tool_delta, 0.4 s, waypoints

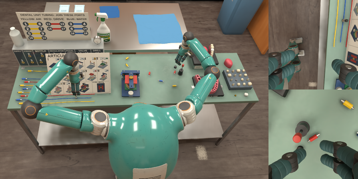R 417 1237 1176, 0 100 -1, -77 0 -64, 20, tips 0 -19 145, 12 18 146, -12 18 147. L -259 1077 787, 0 100 0, -4 0 100, 53, tips 0 36 145, 12 -34 147, -12 -35 147. Base. Camera 1387, 5 81 59, 100 -6 0

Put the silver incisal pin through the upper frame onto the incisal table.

R511467501501500500501t500500500i500500501m500500501 L500500500t500500500i500500500m500500500 B500500500
